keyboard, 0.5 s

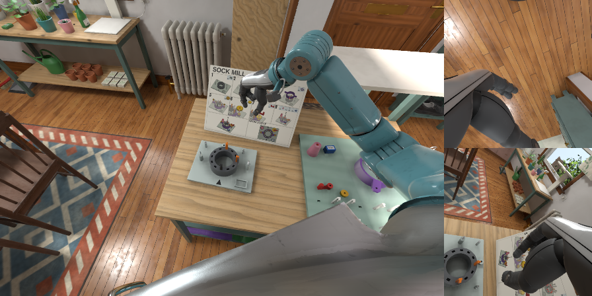R 85 384 426, 0 100 1, -65 -1 76, 15, tips 15 26 124, 15 68 126, 7 43 74. L -254 786 -476, 15 25 -96, 18 -96 -22, 96, tips 15 12 123, 21 -106 124, 4 -106 125. Base. Head -21 54. Camera 1504, 0 81 59, 100 0 0

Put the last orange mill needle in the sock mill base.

R> d62 r7 s66 q34
